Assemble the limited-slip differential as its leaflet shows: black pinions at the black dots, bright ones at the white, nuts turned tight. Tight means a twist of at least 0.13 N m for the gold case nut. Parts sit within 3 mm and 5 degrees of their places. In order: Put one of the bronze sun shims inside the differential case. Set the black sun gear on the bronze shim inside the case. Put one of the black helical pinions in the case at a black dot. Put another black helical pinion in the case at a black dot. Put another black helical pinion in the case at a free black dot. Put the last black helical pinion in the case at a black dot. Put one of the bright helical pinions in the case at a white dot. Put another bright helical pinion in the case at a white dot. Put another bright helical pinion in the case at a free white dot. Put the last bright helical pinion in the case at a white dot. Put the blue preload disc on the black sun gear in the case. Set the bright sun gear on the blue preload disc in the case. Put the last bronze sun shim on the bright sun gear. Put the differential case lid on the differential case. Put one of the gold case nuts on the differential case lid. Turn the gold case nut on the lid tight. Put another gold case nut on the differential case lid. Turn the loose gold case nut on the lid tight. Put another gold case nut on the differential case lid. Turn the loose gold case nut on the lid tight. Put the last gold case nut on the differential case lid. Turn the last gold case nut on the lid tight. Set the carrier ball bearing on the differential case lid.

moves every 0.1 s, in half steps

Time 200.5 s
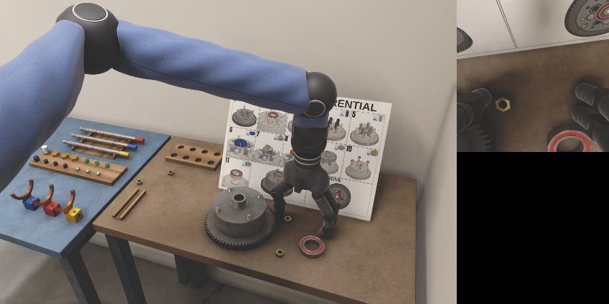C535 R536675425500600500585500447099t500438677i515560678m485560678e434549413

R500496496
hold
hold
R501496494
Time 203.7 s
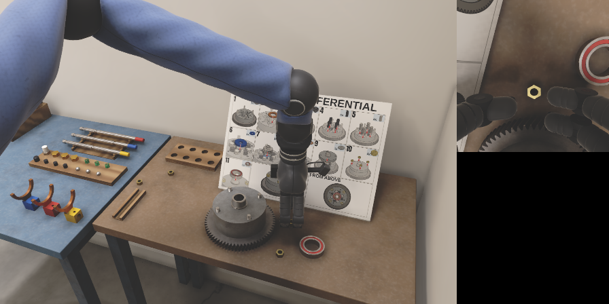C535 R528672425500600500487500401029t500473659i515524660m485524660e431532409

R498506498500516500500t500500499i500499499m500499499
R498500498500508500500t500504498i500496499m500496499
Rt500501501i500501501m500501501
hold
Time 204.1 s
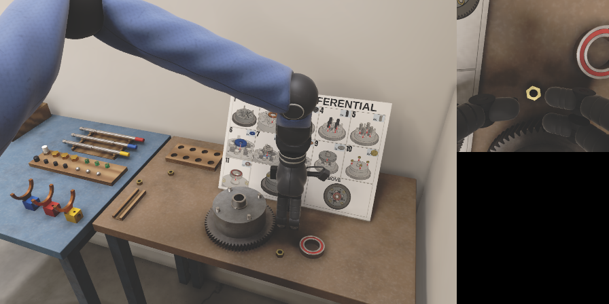C535 R528673425500600500479500402024t500475657i515521659m485521659e432532409

hold
R500510500500502500500
R500522500500506500500
R498528500500506500500
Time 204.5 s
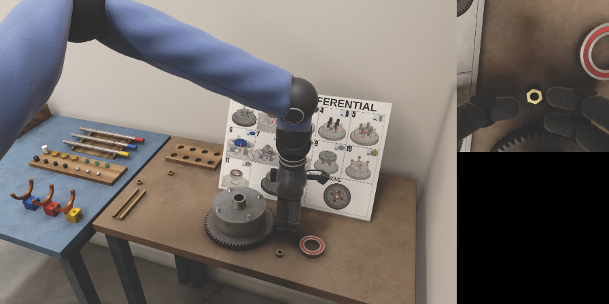C535 R528677426500600500476500403026t500475658i515523660m485523660e433534409

R498522498
R500510496
R500500496
hold
hold
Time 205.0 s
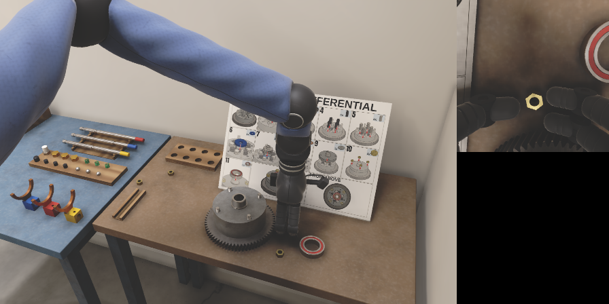C535 R528679426500600500476500403026t500475658i515523660m485523660e434536410

Rt500505500i500495500m500495500
hold
Ri500495500m500495500
Rt500503500i500495500m500495500
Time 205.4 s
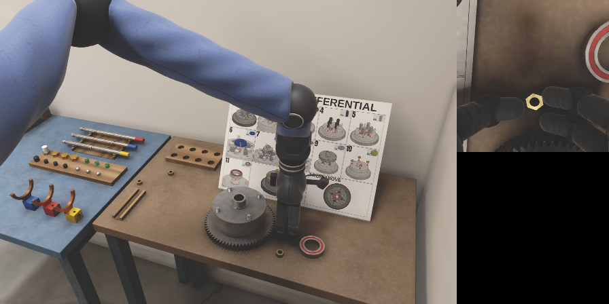C535 R528679426500600500476500403017t500480658i515519660m485519660e434536410

Rt500503500i500495500m500495500
Rt500503500i500495500m500495500
Rt500504500i500495500m500495500
Rt500499500i500501500m500495500
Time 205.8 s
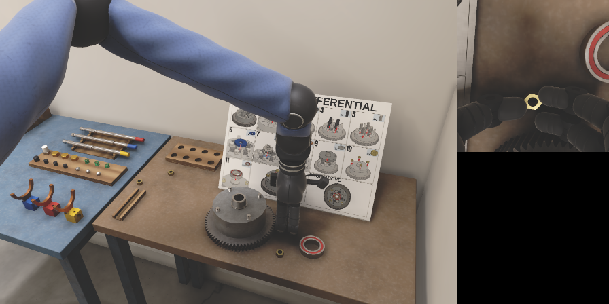C535 R528679426500600500476500403010t500482659i515515661m485513660e434536410

R498498498m500495500
Ri500501499m500495500
Rt500503499i500497499m500500499
R500498498t500505498i500495499m500500499
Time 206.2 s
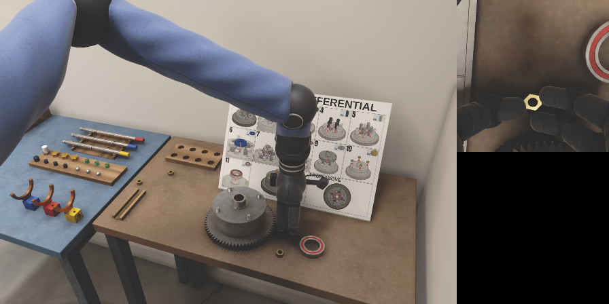C535 R528680426500600500476500403008t500482659i515515660m485509660e434536410

hold
R498498496
hold
R498500498
hold
R500498498
hold
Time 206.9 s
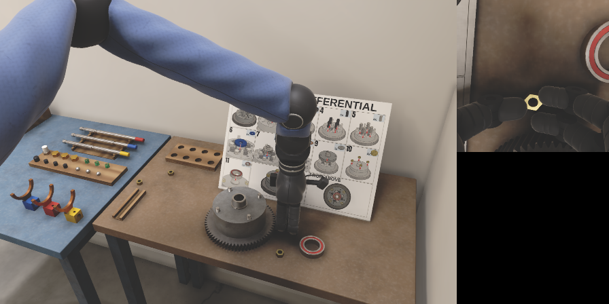C535 R528680426500600500476500403007t500482659i515515660m485509659e434536410

hold
R498490498
R498478498
R492456499
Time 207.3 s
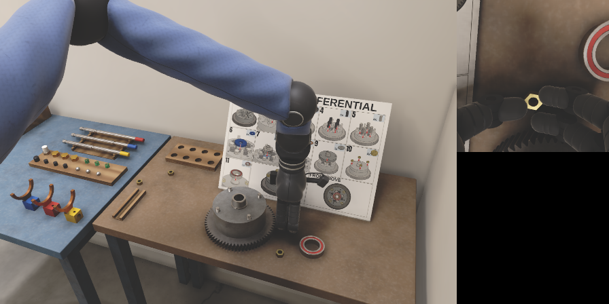C535 R528677426500600500476500403007t500483658i515515661m485509659e433535410

R486438500500498500500
R472430505500484500500
R463430508500464500500
R459442509500434500500
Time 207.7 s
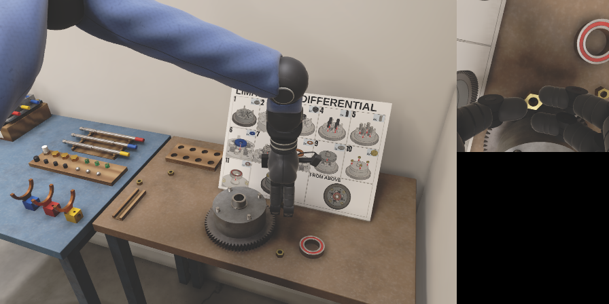C535 R522664427500600501493501400007t500483658i515515661m485509659e425528409

R461454508500412500500e455514511
R459462509498400500500t500503499i500495497e455518511
R459462509498400500500
R458462507500402500500
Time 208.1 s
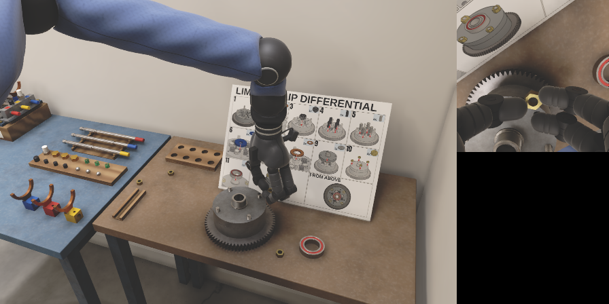C535 R514656429500600500560500420007t500483659i515515661m485509659e413530411

R462468506500408500500e465518508
R472478505500430500500e486502502
R484484502500454500500e503480494
R492490499500478502500e511480493
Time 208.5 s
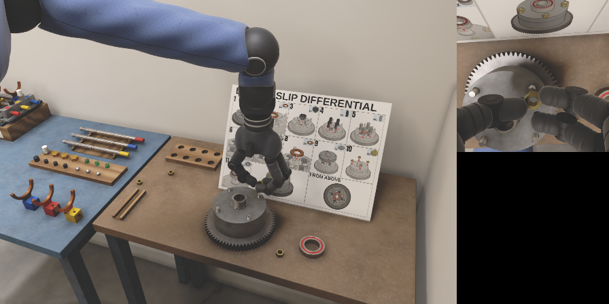C535 R509652431500600500589500455007t500483659i515515661m485509659e406529411

R496494498
hold
hold
R498508496
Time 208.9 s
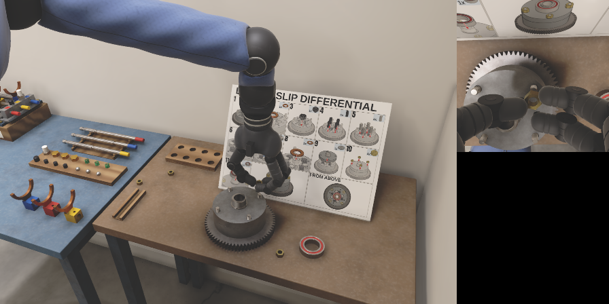C535 R509652431500600500589500455007t500483659i515515661m485509659e407528411

R498518496
R498526496
R498522498
R498514498500500498500
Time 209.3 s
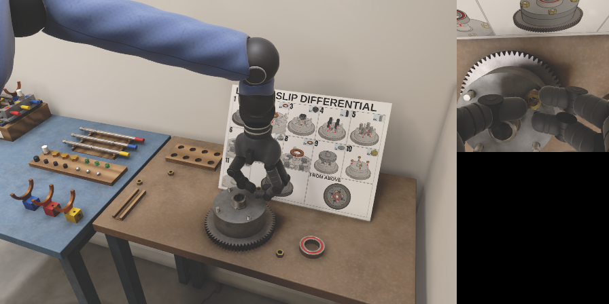C535 R509658431500600500589500455007t500483659i515515661m485509659e407531412

hold
hold
R500494496
hold
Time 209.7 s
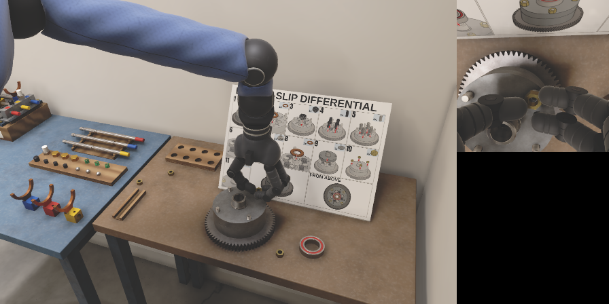C535 R509658431500600500589500455007t500483659i515515661m485509659e407532412

hold
R498500498
R498504498
R500506498
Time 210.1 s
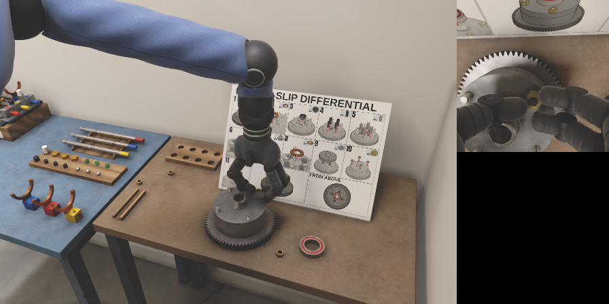C535 R509659431500600500589500455007t500483659i515515661m485509659e407532412

R500506498
R498506498
hold
R498496498
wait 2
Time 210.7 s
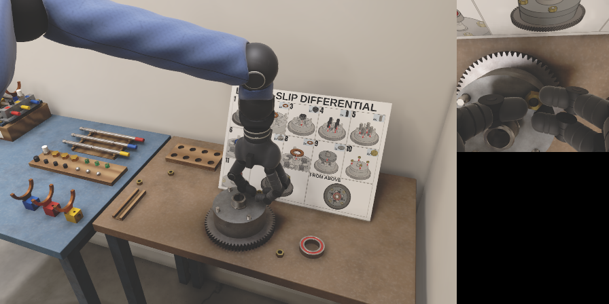C535 R509660431500600500589500455007t500483659i515516661m485509659e407533412

hold
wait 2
R498496498500520502500
R496496498500542502500
R496496500500566500500
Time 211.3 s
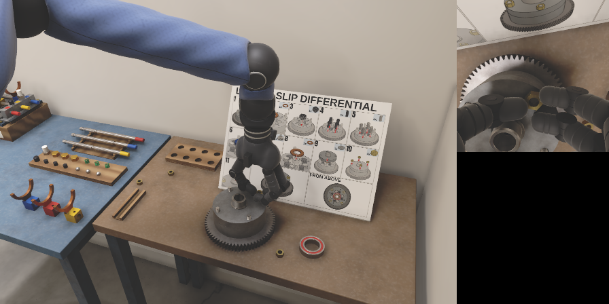C535 R509660431499600500582501443007t500483659i515516661m485509659e408531412

R494496501500582500500e519472490
R496496500500574500500
R496496500500556500500
R498496498500532500500t500501500i500494497
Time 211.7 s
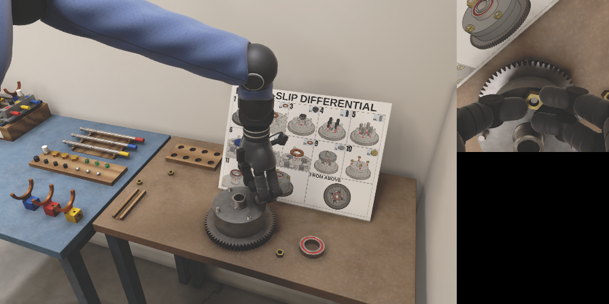C535 R508660432500600500542500409007t500483659i515516661m485509659e410526410

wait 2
Rt500502499
Ri500495498
Rt500501500i500498499
Rt500499500i500501500m500501500
Rt500497500i500502500m500503500
Rt500496500i500504500m500504500
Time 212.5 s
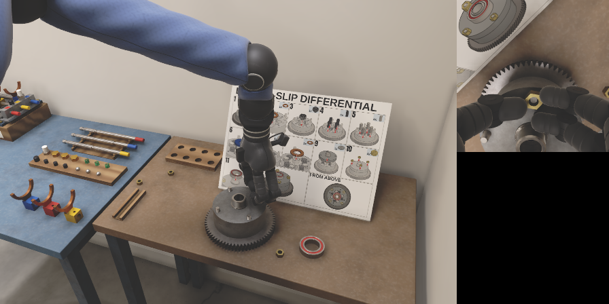C535 R508660432499600500540500408008t500482659i515516661m485509659e411525409

Rt500495500i500505500m500505500
Rt500497500m500509501
hold
Ri500500499
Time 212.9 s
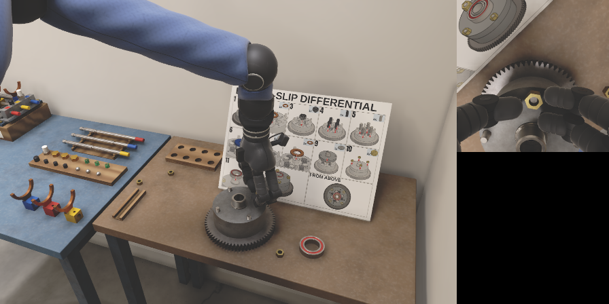C535 R508660432499600500540500408018t500478659i515521661m485516660e411525409

hold
R498496496m500501500
R491496491
R488496483500500498500
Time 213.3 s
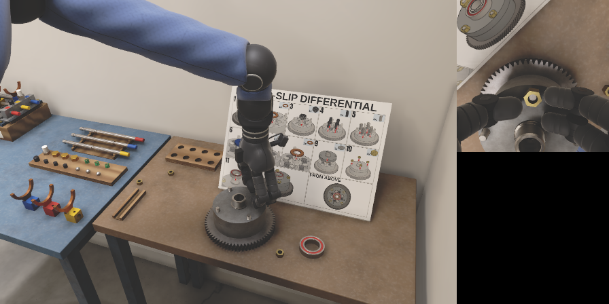C535 R507660431499600500540500408020t500477659i515521660m485520660e410525409

R500494482
R517496486
R529498493
R536498500t500502499
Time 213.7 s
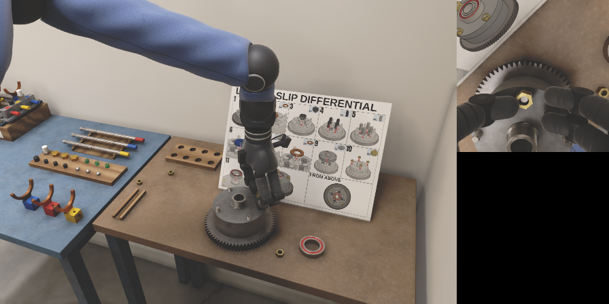C535 R510660429500600500540500408025t500473661i515521660m485520660e411525410

R539498504t500505498
R535500508500500500500t500507497
R523498524t500508497e538506498
R506496538e526506499
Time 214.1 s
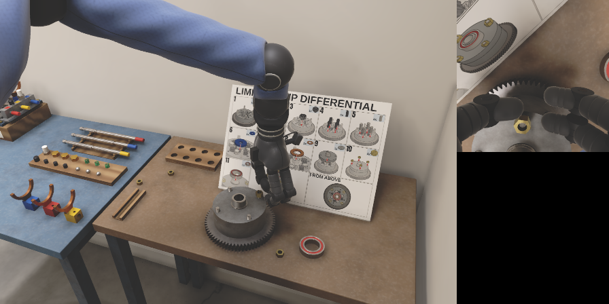C535 R517660434500600500540500408018t500479658i515520660m485520660e418526409

R488494534t500501500
R474496519t500498501
R466496506
R463496494
